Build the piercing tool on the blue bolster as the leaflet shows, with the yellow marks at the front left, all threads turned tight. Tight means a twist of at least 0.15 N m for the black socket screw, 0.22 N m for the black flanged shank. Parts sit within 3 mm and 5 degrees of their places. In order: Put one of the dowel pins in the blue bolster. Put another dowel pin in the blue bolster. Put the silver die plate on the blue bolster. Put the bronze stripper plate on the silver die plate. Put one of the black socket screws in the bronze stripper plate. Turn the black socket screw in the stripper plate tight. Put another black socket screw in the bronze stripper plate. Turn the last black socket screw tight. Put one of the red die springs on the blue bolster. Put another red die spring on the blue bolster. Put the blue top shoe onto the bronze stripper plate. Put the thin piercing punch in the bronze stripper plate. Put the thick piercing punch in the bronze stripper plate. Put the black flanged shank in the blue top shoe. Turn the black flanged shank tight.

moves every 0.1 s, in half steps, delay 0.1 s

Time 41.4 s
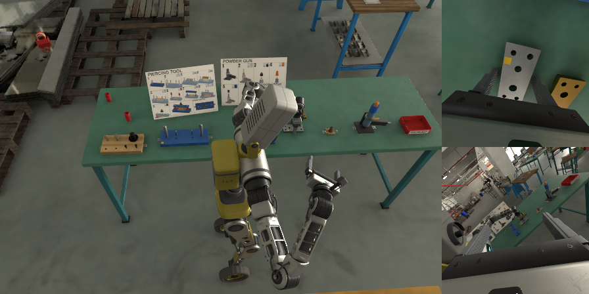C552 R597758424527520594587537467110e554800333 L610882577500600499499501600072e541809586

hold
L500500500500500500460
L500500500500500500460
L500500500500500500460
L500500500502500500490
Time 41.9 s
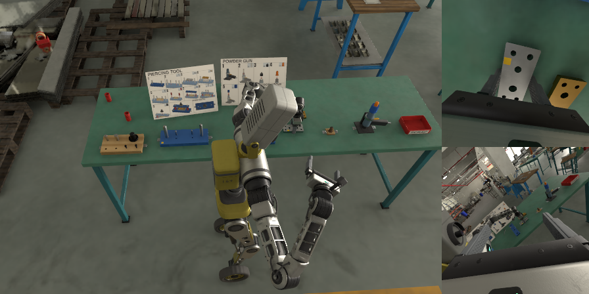C552 R597758424527520594587537467110e554800333 L610882577500600499499501600055e541809586

L500500500500500500490
L500500500500500500490
hold
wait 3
L500482500
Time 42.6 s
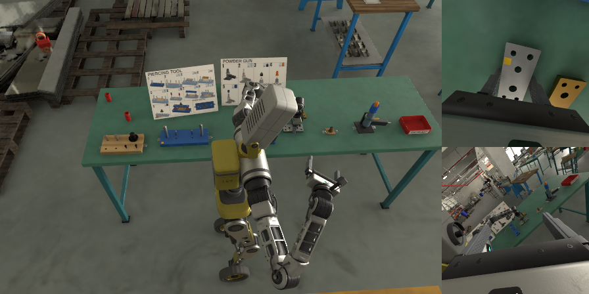C552 R597758424527520594587537467110e554800333 L610882577500600499499501600056e541809586

L500460500
L504428500
L502404498
L500406500
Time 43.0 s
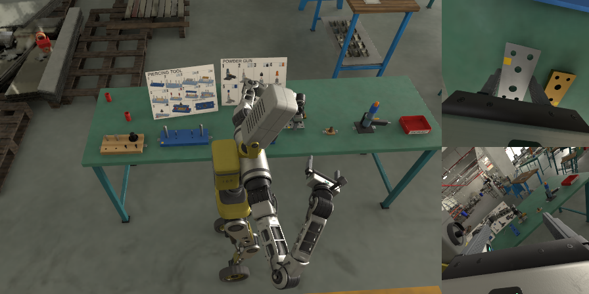C552 R597758424527520594587537467110e554800333 L610872577500600499499501600056e540807587

L500422500
L500446500
L500464500
L500480500
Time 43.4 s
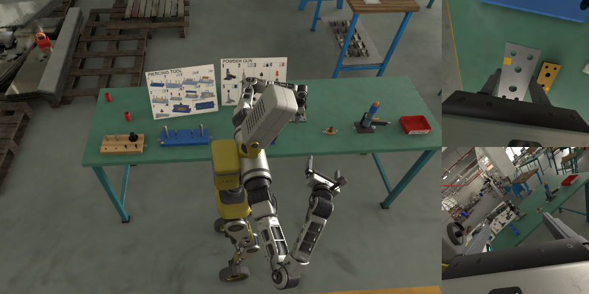C552 R597758424527520594587537467110e554800333 L610858577500600499499501600056e539803588

hold
hold
L500496498
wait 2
B502500501
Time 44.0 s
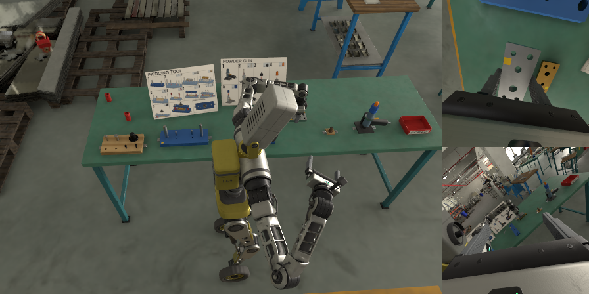C552 R597758424527520594587537467110e554800333 L610857577500600499499501600056e539803588

B509500503
B518500506
B528500510
B538500513
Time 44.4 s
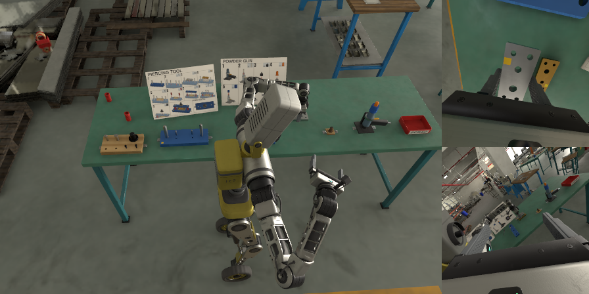C552 R603758426526520594587536468110e559800333 L614857579500600500498500600056e541803589

B546501516
B553501518
B558501520
L500496500 B563501521
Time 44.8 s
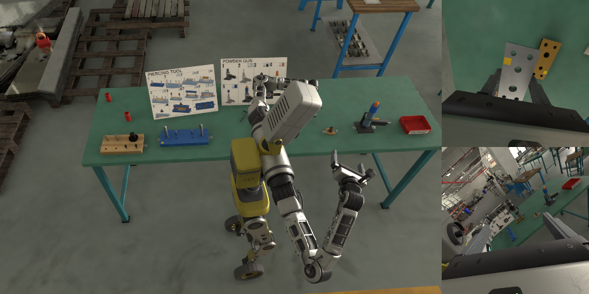C552 R625758433521520596589537473110e584800338 L628857586500600499493501600056e554803592

B566502523
B568502524
B568501524
B568501523
